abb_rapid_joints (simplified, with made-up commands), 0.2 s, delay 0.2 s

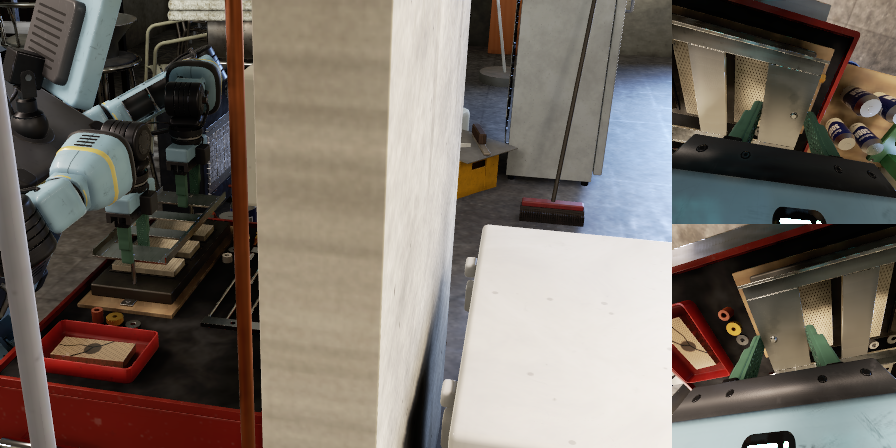R joints 138 35 -83 121 -67 97 -92, 380 -117 99, 1 1 -100, 0 100 1, 59. L joints 148 42 -95 123 117 -90 81, 378 152 99, -1 -1 -100, 0 100 -1, 59. Torso joints 387. Base. Camera 1052 -1462 798, -20 89 -40, 98 22 1
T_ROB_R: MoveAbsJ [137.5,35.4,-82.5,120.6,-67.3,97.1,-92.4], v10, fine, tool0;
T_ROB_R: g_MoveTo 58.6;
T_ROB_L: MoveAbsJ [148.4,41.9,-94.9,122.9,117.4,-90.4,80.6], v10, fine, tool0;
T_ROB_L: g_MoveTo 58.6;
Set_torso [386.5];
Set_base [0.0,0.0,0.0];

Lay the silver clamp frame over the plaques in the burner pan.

T_ROB_R: MoveAbsJ [137.2,35.3,-82.8,121.0,-68.0,97.0,-92.2], v20, fine, tool0;
T_ROB_R: g_MoveTo 45.3;
T_ROB_L: MoveAbsJ [149.0,41.3,-96.4,123.3,117.1,-89.6,80.0], v30, fine, tool0;
T_ROB_L: g_MoveTo 44.6;
Set_torso [385.6];
